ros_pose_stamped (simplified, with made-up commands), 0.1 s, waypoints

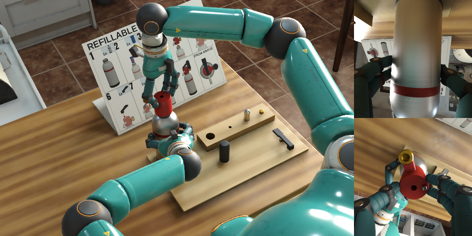R 543 -228 1093, 0 -1 -100, 12 -99 0, 39, tips 0 -28 145, 12 28 146, -12 29 146. L 536 -232 959, 74 -51 -44, 56 83 -1, 64, tips 0 45 145, 12 -36 146, -12 -36 147. Base. Camera -118 390 1916, 50 -50 -71, -75 -66 -6
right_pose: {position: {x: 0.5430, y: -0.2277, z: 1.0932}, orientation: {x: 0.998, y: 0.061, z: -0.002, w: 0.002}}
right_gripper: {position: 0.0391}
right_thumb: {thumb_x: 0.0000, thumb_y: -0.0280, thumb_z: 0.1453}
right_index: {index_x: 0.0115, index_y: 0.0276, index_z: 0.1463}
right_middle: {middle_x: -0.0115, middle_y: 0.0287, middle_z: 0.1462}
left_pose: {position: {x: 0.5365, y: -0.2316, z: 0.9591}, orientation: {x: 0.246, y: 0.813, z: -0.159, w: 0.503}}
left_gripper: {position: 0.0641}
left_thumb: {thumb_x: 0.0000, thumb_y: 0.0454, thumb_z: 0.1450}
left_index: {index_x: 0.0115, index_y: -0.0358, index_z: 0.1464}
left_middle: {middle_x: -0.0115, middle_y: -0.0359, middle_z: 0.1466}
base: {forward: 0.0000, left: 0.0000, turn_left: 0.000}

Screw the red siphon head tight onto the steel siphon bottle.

right_pose: {position: {x: 0.5435, y: -0.2275, z: 1.0920}, orientation: {x: 0.954, y: -0.300, z: -0.003, w: 0.002}}
right_gripper: {position: 0.0247}
right_thumb: {thumb_x: 0.0000, thumb_y: -0.0121, thumb_z: 0.1408}
right_index: {index_x: 0.0115, index_y: 0.0162, index_z: 0.1440}
right_middle: {middle_x: -0.0115, middle_y: 0.0153, middle_z: 0.1432}
left_pose: {position: {x: 0.5364, y: -0.2314, z: 0.9601}, orientation: {x: 0.247, y: 0.811, z: -0.162, w: 0.505}}
left_gripper: {position: 0.0497}
left_thumb: {thumb_x: 0.0000, thumb_y: 0.0081, thumb_z: 0.1368}
left_index: {index_x: 0.0115, index_y: -0.0043, index_z: 0.1366}
left_middle: {middle_x: -0.0115, middle_y: -0.0045, middle_z: 0.1375}
base: {forward: -0.0007, left: 0.0002, turn_left: 0.000}
